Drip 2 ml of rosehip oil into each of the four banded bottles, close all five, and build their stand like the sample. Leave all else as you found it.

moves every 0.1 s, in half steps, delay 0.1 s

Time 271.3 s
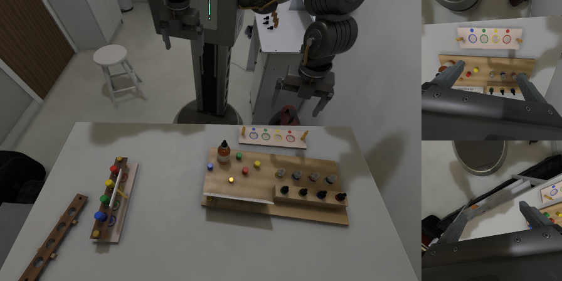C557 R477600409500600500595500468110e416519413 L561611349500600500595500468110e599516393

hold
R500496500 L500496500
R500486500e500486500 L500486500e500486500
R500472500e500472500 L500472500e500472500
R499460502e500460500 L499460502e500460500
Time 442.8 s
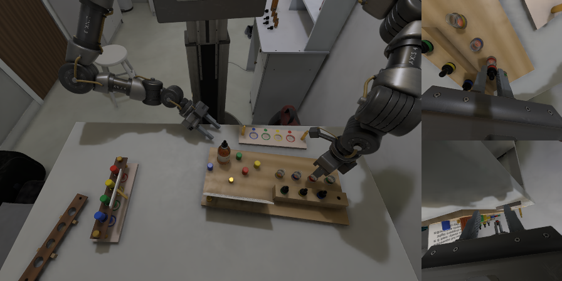C557 R504660364575553460547500588048e390607386 L586647314500600500585500553020e610552363

R501502498 L502522501501576498500e489492491
L504522500501598498500e491484492
L503514499500606500500e493484491
L501508503502610501500e491482492
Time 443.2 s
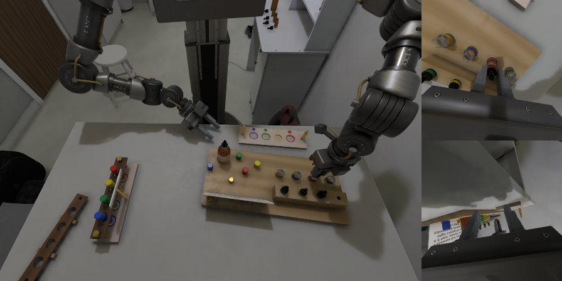C557 R504660364575553460547500588048e390607386 L585649314500600500600500505020e609550362

L501508503500612500500e491480492
L501508503500612500500e491478492
L501508503503610499500e486482492
L501508503503610499500e488492493
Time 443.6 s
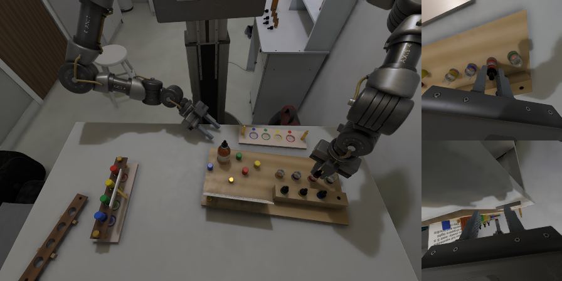C557 R504660364575553460547500588048e390607386 L586649314500600499572500430020e607545361

L501508503501610498500e495500497
L501508503500610500500e499504497
L501508503502612501500e498506499
L501508503502612501500e500508500
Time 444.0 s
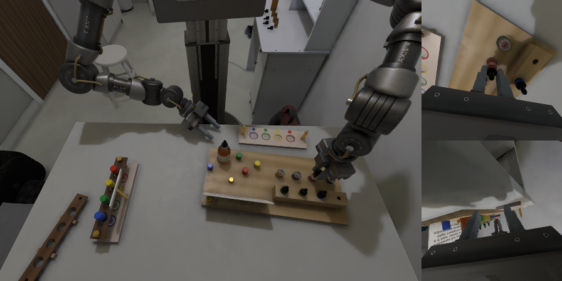C557 R504660364575553460547500588048e390607386 L585649314500600499499499400020e606543360

L501508503501610498500e498508499
L501508503501610498500e497504501
L501508503500610500500e499506497
L501508503502612501500e499502502
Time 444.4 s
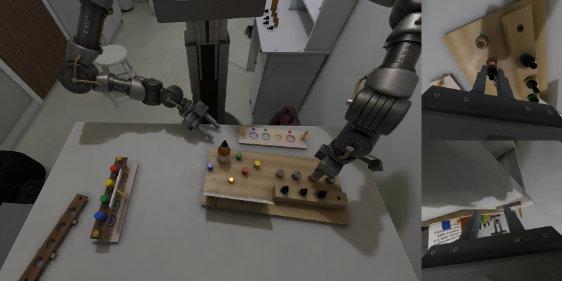C557 R504660364575553460547500588048e390607386 L585649314500600500427500432020e606543360

L501508503502610501500e497502498
L501508503501610498500e497504498
L501508503500610500500e502508501
L502508501500610500500e502508501
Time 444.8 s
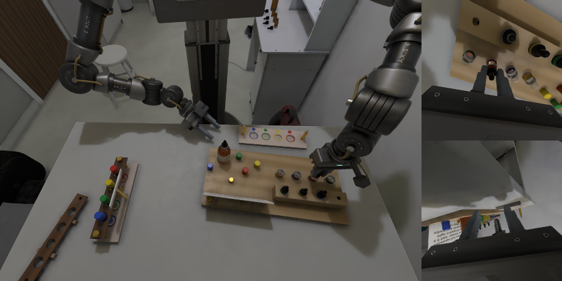C557 R504660364575553460547500588048e390607386 L585649314500600500400500508020e606543360

L503508502502610501500e500508500
L502508501500612500500e498504496
L501508503500610500500e500502500
L501508503501608498500e497502501
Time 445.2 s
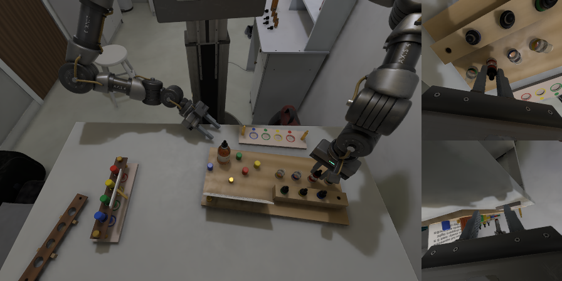C557 R504660364575553460547500588048e390607386 L585650314500600500437500578020e606543360

L502508501500604500500e499508497
L502508501502592501500e495500497
L502508501500564500500e497498498
L502508501500536500500e497498498
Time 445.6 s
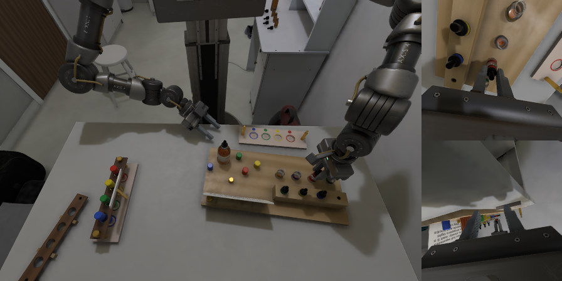C557 R504660364575553460547500588048e390607386 L585650314500600500507500600020e606543360

hold
hold
hold
L502498501
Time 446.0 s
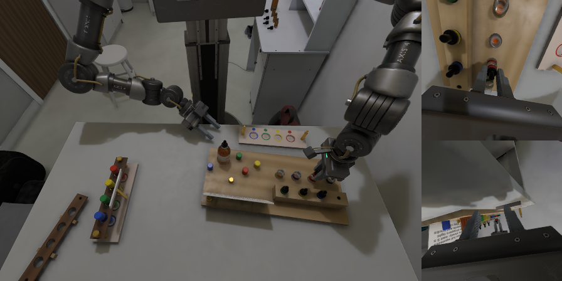C557 R504660364575553460547500588048e390607386 L585650314500600500523500597020e605542359

L502488501
L500466500500500500500
L499446502
L495436501500494500500
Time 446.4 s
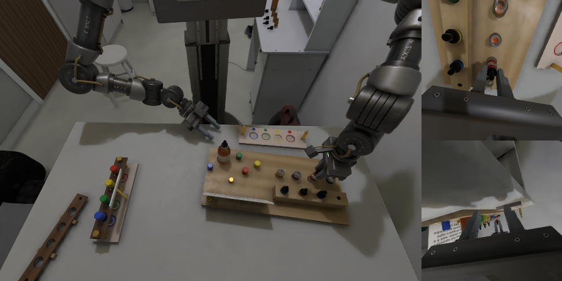C557 R504660363575553460547500588048e390607386 L586647314500600500523500597020e606540360

L487440502501484498500
L473452503501462498500
L457470507500438500500
L442488512502416501500
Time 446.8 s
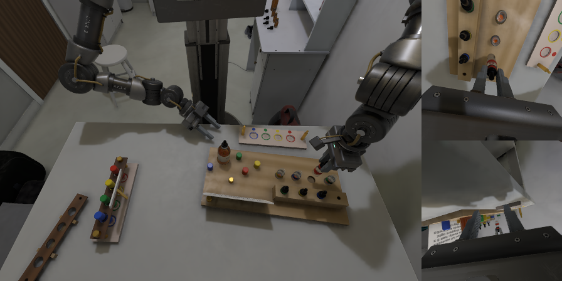C557 R504660364575553460547500588048e390607386 L583635315500600500509500600020e608532361

L430496517502400501500
L426500519500394500500
L427500522500392500500
L425500525500388500500
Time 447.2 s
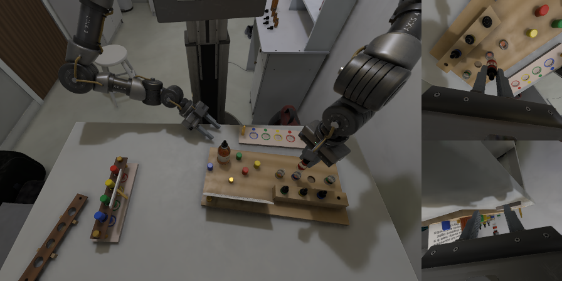C557 R504660364575553460547500588048e390607386 L569633318500600500444500583020e604536359

L426500528500390500500e467514485
L428500532500390500500e463506483
L427498534500388500500e462510485
L428500539500390500500e461504487
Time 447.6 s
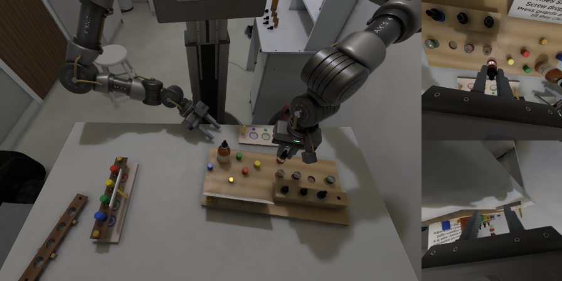C557 R504660364575553460547500588048e390607386 L553633324500600500401500515020e598540356

L429500542500392500500e457492486
L430500545502392501500e454496484
L434500545502394501500e454498487
L435500548502394501500e452500488
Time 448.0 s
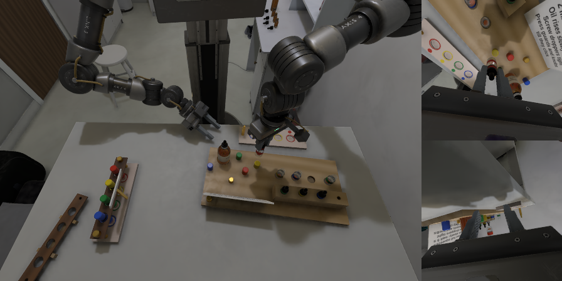C557 R504660364575553460547500588048e390607386 L538633333500600500421500439020e589540353

L436500550500394500500e449504489
L436502553500394500500e448504490
L435498555500396500500e447504492
L436500558502394501500e440498492
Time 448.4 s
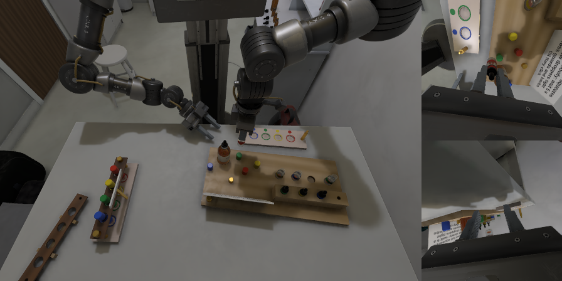C557 R504660364575553460547500588048e390607386 L524633343500600500487500401020e578540351

L438508563503394499500e438508496
L440518562500398500500e429508498
L446536561500406500500e432530502
L455552550502422501500e450554506
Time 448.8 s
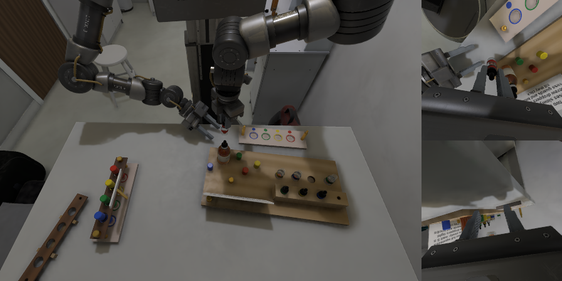C557 R504660363575553460547500588048e390606386 L510635356500600500559500419020e565541350

L469562533502446501500e467562509
L484560519500470500500
L496548507
L501530503
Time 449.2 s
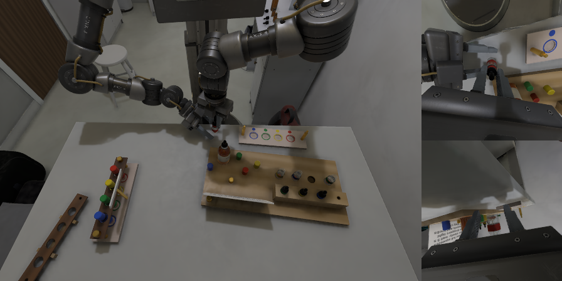C557 R504660363575553460547500588048e390607386 L503647364500600501587500450020e556553351

L500514500
hold
hold
L500500500500498500500
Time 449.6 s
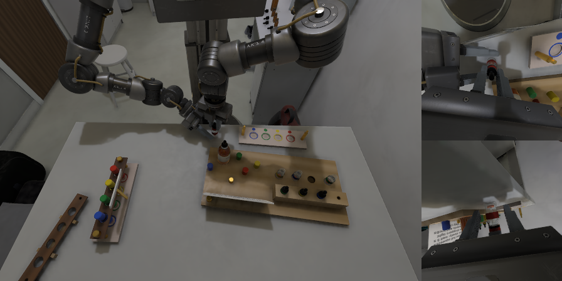C557 R504660364575553460547500588048e390607386 L503651364500600501587500451020e556556352

hold
R500500500500500500460
R500500500500500500460
R500500500500500500460
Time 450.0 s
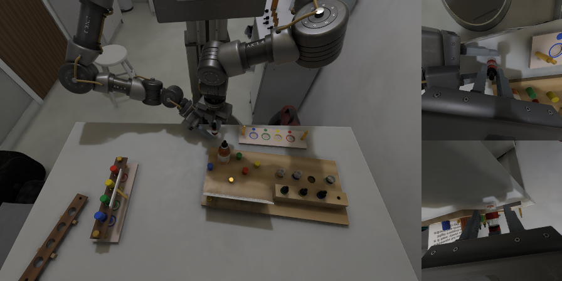C557 R504660364575553460547500588048e390607386 L503651364500600500588500452020e556556352

R500500500500500500462
hold
hold
hold
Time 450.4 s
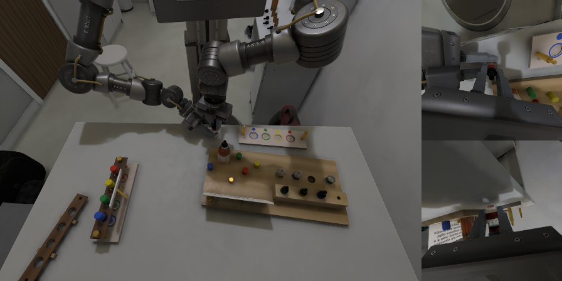C557 R504660364575553460547500588023e390607386 L503651364500600500588500452020e556556352

L502500501500510500500
L502500501500524500500
L502500501500550500500
L500500500500578500500
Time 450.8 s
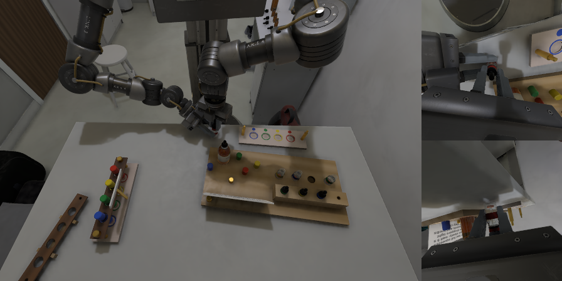C557 R504660364575553460547500588023e390607386 L503651364500600500583500445020e556556352

L500500500500598500500e486474496
L500500500500606500500
L500500500500610500500
L500500500500610500500e482474499
